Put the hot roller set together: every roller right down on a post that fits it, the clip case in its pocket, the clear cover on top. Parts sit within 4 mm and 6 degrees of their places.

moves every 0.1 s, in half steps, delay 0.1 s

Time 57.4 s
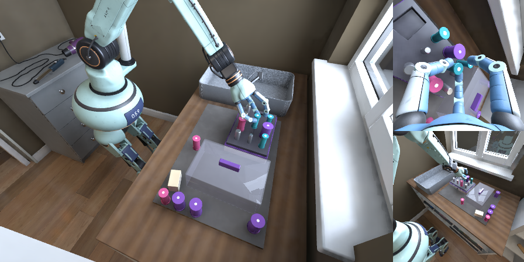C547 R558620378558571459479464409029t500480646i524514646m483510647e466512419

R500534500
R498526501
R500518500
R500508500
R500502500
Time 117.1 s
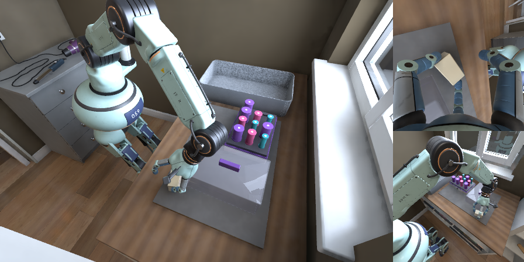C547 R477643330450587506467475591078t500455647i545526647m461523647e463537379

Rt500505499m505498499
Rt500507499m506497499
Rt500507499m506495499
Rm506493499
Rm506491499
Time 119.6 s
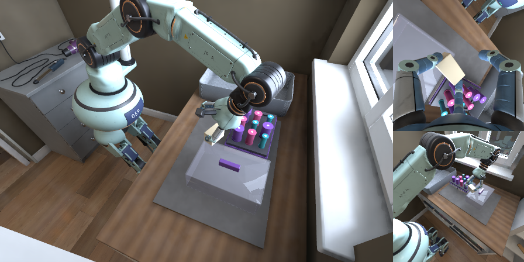C547 R517609359467587537537475590076t500457646i545526647m462523647e471537388

R568496550500538500500
R567496551501538497500
R566496549501538497500
R568496548500538500500
R568496548500538500500
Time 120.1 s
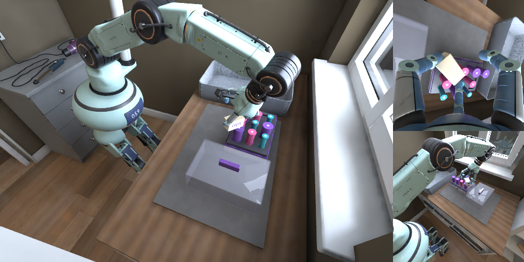C547 R536607373482587547566476571076t500457646i545526647m462523647e476542392

R566496549501538497500
R567496551501538497500
R567496551499538498500
R569496552499540498500
R568494550499540498500
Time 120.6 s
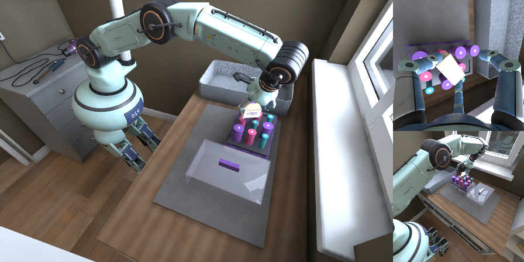C547 R555606387500587550587475543076t500457646i545526647m462523647e480542397

R563496546499538498500
R558496543499536498500
R546500535499536498500
R537508527499536498500
R540522529499530498500
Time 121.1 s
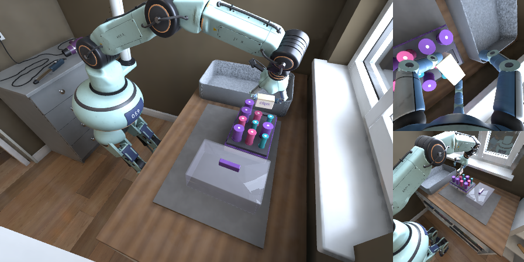C547 R570607398517587547596475511076t500457646i545526647m462523647e481539404

R543540534500518500500
R537568527500508500500
R526586519
R511574507
R503554501
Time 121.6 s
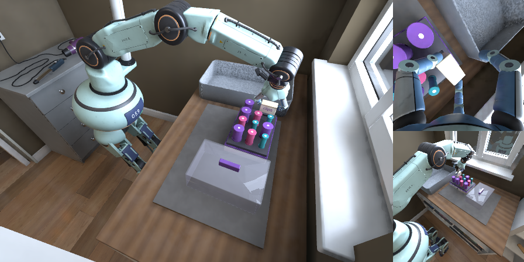C547 R578624404521587545597475503076t500457646i545526647m462523647e486549406

R498528501
hold
hold
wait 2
R499500498
R497502497501502497500
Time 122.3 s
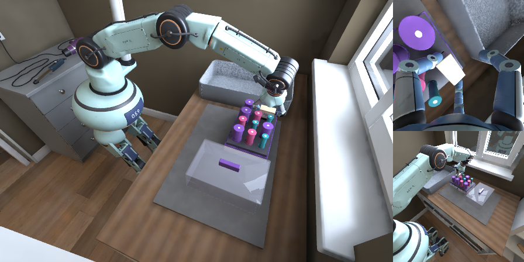C547 R578627404521587545597475502076t500457646i545526647m462523647e487550406

R495506498
R497508499499502498500
R500510500
R500508500
R500508500
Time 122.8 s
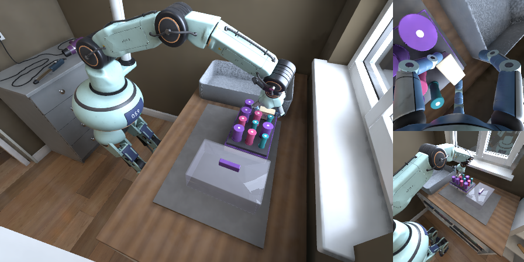C547 R578629404523586545596473501076t500457646i545526647m462523647e486549406

R500510500
R500512500
R500500500
hold
hold
